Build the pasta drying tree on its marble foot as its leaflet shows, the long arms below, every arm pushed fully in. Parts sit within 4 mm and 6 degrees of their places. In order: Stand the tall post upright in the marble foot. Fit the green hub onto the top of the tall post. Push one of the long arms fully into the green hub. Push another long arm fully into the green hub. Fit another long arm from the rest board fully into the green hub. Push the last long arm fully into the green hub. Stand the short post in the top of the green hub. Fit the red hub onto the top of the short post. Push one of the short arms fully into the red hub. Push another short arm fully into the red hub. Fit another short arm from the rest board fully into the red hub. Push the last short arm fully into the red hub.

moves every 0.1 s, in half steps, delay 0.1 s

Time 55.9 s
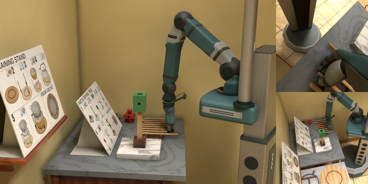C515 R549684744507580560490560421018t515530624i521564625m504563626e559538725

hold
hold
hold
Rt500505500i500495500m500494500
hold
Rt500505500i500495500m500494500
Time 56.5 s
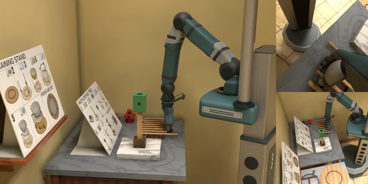C515 R547684745507580560490560421016t515531624i521563625m504562626e559539725

Rt499500500i500495500m500499499
Rt500499500i500495500
Rt500503499i500499499m500497499
Rt501509497i499498498m500496499
Rt501513497i499496498m500496499
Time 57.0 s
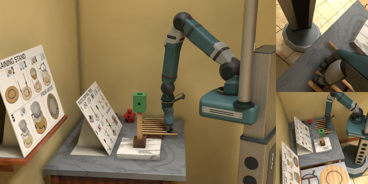C515 R547684745507580560490560421010t515532625i521557626m504558625e559539725

R509500499t501512496i499494498m500496498
R527500498500504500500t501511497i500494498m500495498
R537500496500506500500
R537500496500506500500
R527500498500504500500
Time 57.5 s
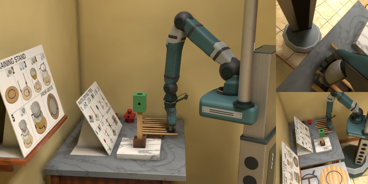C515 R552684744509580560488560421008t515535624i521557625m504558626e560538726

hold
hold
hold
Rt500505499i500497499m500497499
Rt499500500i500499500m500499500
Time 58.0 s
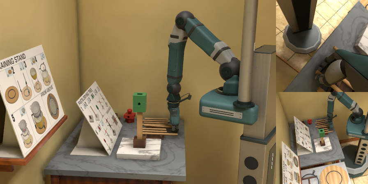C515 R556684744510580560487560421008t515535624i521557625m504557625e562538727

Rt500498500i500502500m500502500
Rt500496500i500505500m500505500
hold
Rm500504500
Ri500502500
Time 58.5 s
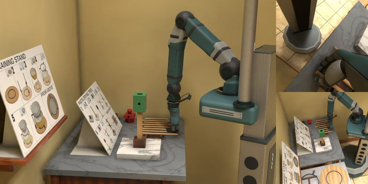C515 R556684744510580560487560421017t515530625i521562625m504562626e562538727

hold
R491500501
R474500504500496500500
R463500504500494500500
R464500503500494500500
R476500503
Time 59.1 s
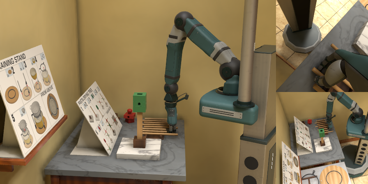C515 R551684745508580560489560421019t515530625i521563625m504564626e560538725

hold
R498500501
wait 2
Rt500506500i500496500m500494500
hold
Rt500506500i500495500m500494500
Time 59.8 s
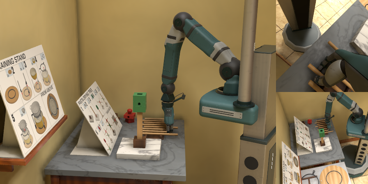C515 R548684745507580560490560421016t515531625i521563625m504562626e559539725

Ri500495500m500499499
Rt500500499i500495500m500499499
Rt501506498i500498499m500497499
Rt501512496i499496498m500495499
Rt502516495i499494497m500494498
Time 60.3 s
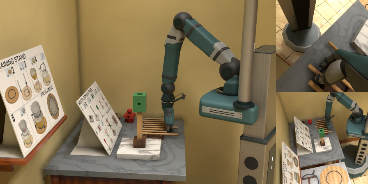C515 R548684745507580560490560421009t515534625i522558626m504558626e559539725

R499484498i499493497
R497460499
R486442492t501513496
R466438479499498498500
R437440464
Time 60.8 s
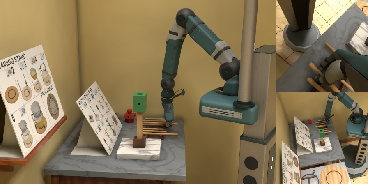C515 R546677744507580560490560421007t515536624i521558625m503558626e562533721

R415442449
R403444442
R399444440500502500500
R398444438500506500500
R397442439500508500500
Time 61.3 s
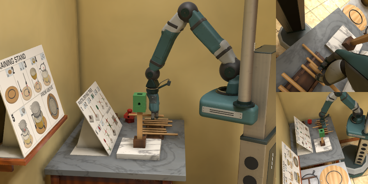C515 R524661731508580560491560421007t515536624i521558625m503558626e561526705

R398442438500508500500
R399444436500508500500
R403444431500508500500
R411442425500508500500
R424440415
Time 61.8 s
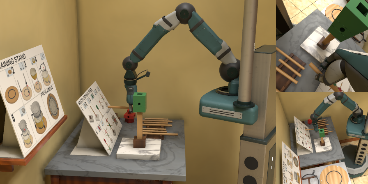C515 R497645713513580559485560422007t515536624i521558625m503558626e557527693

R438440404501496502500
R457444400501490502500
R476452404500488500500
R496464425500490500500
R514480454500494500500
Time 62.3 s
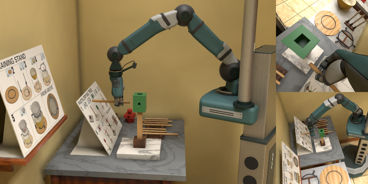C515 R482629687510580560488560421007t515536624i521558625m503558626e555528682

R520494478500496500500t500512496i500492497m501494497
R512500493
hold
hold
hold
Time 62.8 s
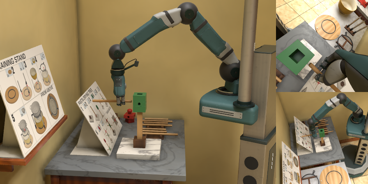C515 R485627680508580560491560421007t515536624i521558625m504558626e557526679

R504502502499498503500
R509504504499494503500
R509504504
hold
R503500501
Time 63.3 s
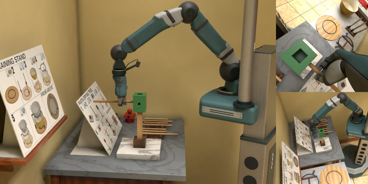C515 R486628681506580560492560420007t515536624i521558625m504558626e559525679

R507498500
R511498498
R511500498
R511500498500498500500
R512500500
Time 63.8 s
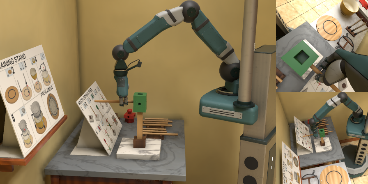C515 R488628681505580560492560420007t515536624i521558625m504558626e560524679

R512500500499500503500
R511498498
R511498498
R512500500
R512498500499500503500
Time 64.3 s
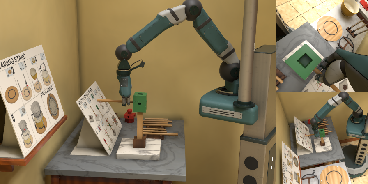C515 R491627680504580560492560420007t515536624i521558625m504558626e562522679

R511498498
R512498497
R511498498499498503500
R509498499
hold
